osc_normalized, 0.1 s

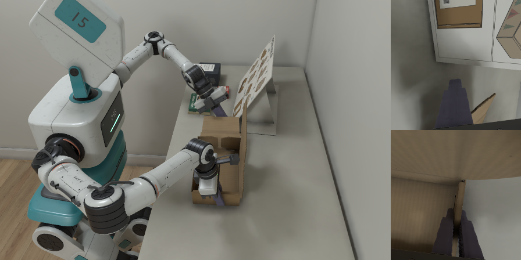R 506 -134 30, 21 23 -95, 1 -97 -23, 9. L 522 233 43, 56 -25 -79, 82 1 57, 0. Base. Camera 548 -935 893, -11 80 -59, 99 12 -3

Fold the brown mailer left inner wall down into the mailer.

[0.000, 0.000, 0.000, -0.007, 0.001, -0.001, 0.89, -0.006, -0.048, 0.024, 0.000, 0.000, 0.000, 1.00, 0.000, 0.000, 0.000]
